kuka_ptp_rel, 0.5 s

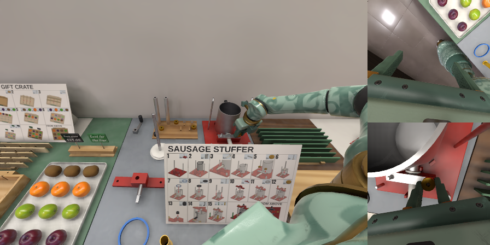R joints 86 80 -116 91 -110 51 10, 409 -525 72, 21 -1 -98, -15 -99 -2, 28. L joints 135 96 -110 124 152 -139 84, 301 442 343, 1 0 -100, 0 -100 0, 110. Torso joints 403. Base. Camera 117 -42 624, 63 -36 -69, -49 -87 0

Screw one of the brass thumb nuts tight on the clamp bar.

R: PTP_REL {A1 0.29, A2 -0.23, A3 -0.54, A4 -0.04, A5 -0.38, A6 -0.29, A7 14.74}
R: GRIP(42.7)
L: PTP_REL {A1 -0.04, A2 -0.10, A3 -0.23, A4 0.00, A5 -0.37, A6 0.38, A7 -0.22}
SET_torso({t1 0.9})
